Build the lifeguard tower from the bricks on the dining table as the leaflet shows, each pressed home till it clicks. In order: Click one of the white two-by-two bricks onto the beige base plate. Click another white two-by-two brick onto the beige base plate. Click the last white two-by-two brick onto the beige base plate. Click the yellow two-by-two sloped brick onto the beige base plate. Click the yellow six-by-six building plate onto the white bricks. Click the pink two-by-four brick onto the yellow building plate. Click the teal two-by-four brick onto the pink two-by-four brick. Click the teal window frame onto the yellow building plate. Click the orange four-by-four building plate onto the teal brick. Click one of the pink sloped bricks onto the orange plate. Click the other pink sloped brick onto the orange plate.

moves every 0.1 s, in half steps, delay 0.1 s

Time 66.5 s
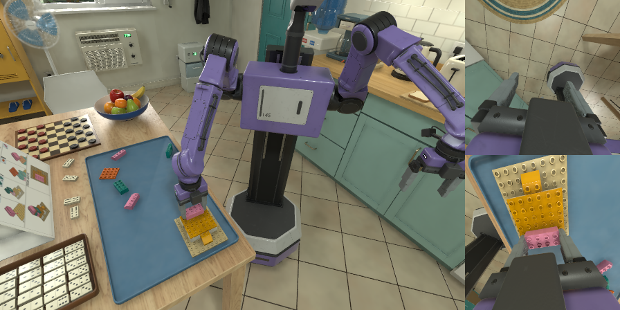C539 R471671383500600501414501449062e493554435 L639626370500600500402500517094e600538436

R501498501
R501504501
R500510500
R500520500
R500526500
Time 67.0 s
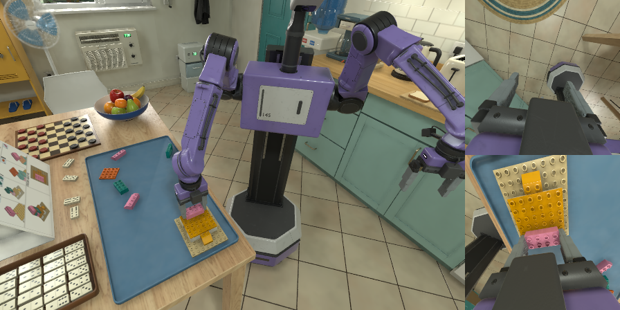C539 R472671383500600500414500449062e493554435 L639626370500600500402500517094e600538436

R500528500
R499530501503500500500
hold
hold
hold
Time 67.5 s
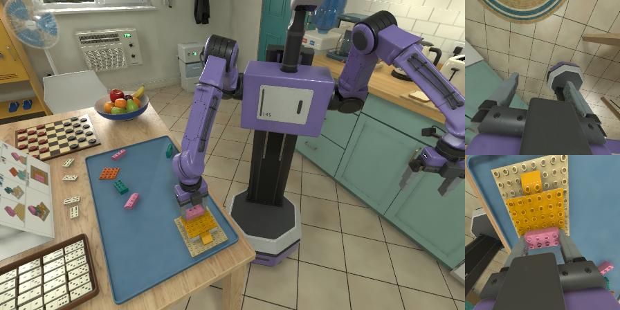C539 R472672383500600500414500449062e492555434 L639626370500600499402500517094e600538436

hold
R499518501501500499500
R499512501
R499506501500500500500
R499502501500500500510
R500500500500500500508
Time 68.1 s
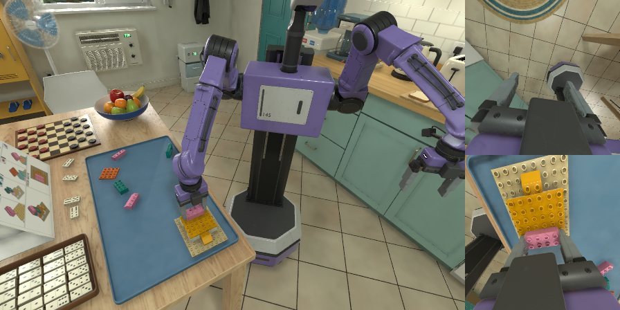C539 R472672383500600500414500449062e493555434 L639626370500600500402500517094e600538436

hold
hold
R500494500
R500486500
R497470500
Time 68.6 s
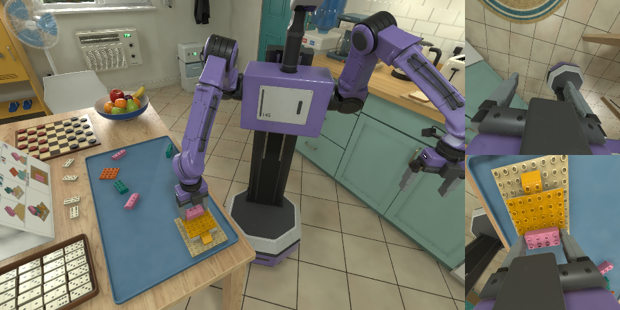C539 R472672383500600500414500449070e493555435 L639626370500600500402500517094e600538436

R490444504500504500500
R477424511500512500511
R444436528500528500500e490464534
R408468545500546500500e472480523
R372518560501562499500e449504501
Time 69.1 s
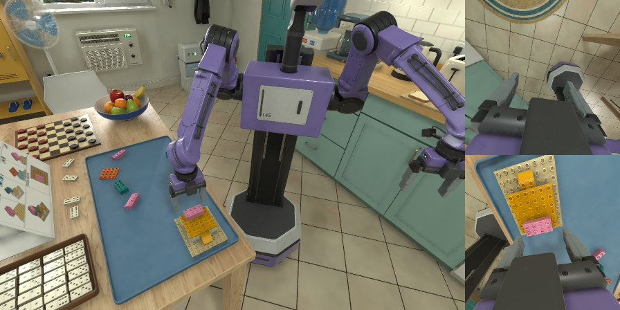C539 R467661385499600500411499455081e493549440 L639626370500600500402500517094e600538436

R351556569501574499500e425526485
R339570574501580499500e414538479
R335564576500582500500e411540485
R334542577499582501500
R335522579500582503500
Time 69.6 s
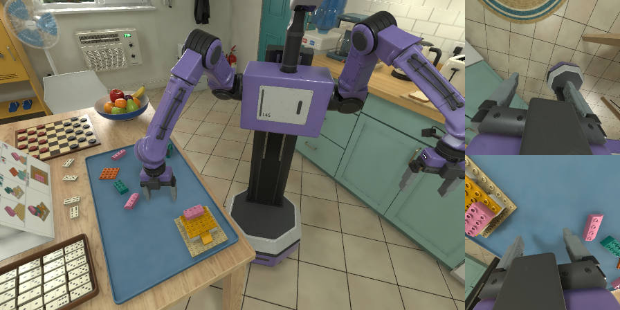C539 R439670397501600500400501503081e480553438 L639626370500600500402500517094e600538436

R334508577500582503500
R335504579501582501500
R341502576501578501500
R354500569501572501500
R387500555500556503500
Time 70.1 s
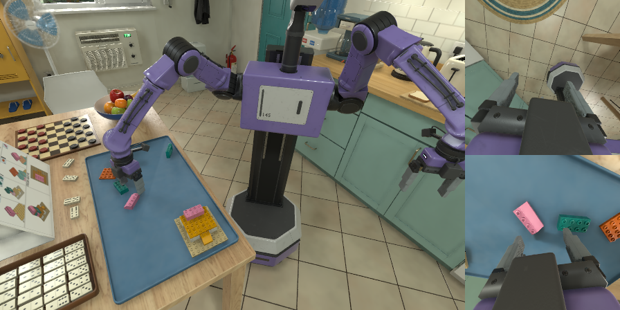C539 R407672412501600500416501554081e463559440 L639626370500600500402500517094e600538436

R422500537499538501500
R458500520499522501500e483516502
hold
hold
hold
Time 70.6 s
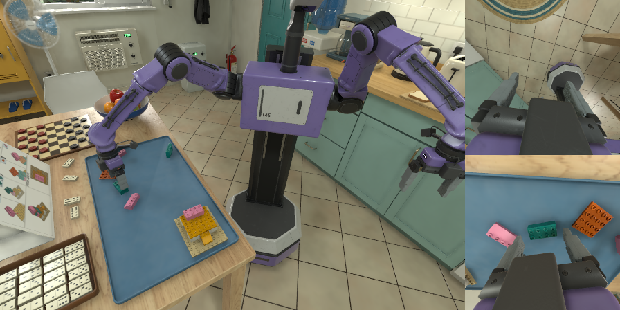C539 R395672418501600500430500571081e455564442 L639626370500600500402500517094e600538436

hold
R500504500
R500510500
R500526500
R500538500
R500544500
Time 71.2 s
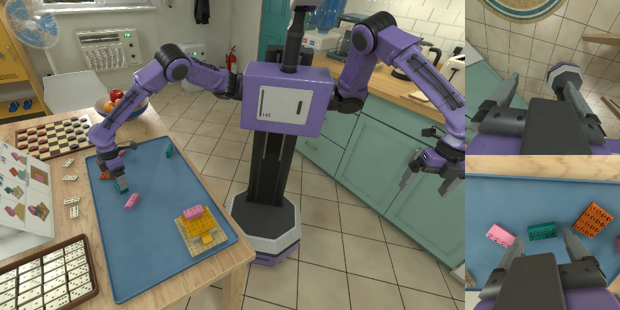C539 R394673418500600500430500571081e455565442 L639626370500600500402500517094e600538436

R500538500
R500526500
R500512500500500500470
R500504500
hold
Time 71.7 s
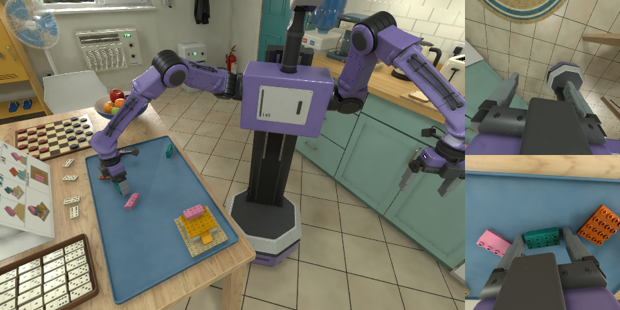C539 R394680418500600500430500571076e453569441 L639626370500600500402500517094e600538436

hold
R500498500
R500488500
R501470499
R510438496500496500500
R523410489500488500500
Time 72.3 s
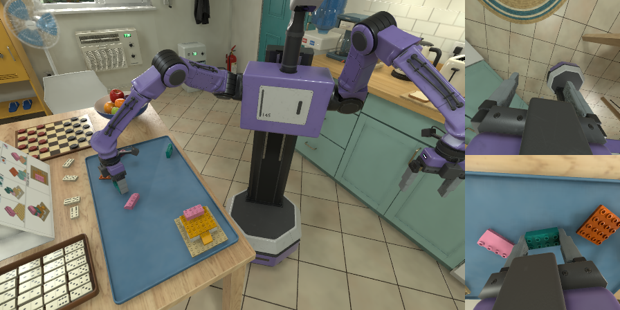C539 R394679418500600500430500571062e453568441 L639626370500600500402500517094e600538436

R557406476500472500500
R593422459500454500500
R628452443500438500500e586440496
R649476431501426501500
R661492426503420500500
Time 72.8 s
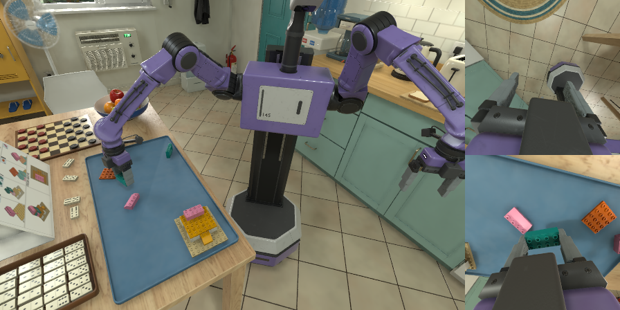C539 R406664413500600499417500556062e464556443 L639626370500600500402500517094e600538436

R665498424501418499500
R666500426501416499500
R666500426500416497500
R668500424499416499500e575488492
R666500426499418499500
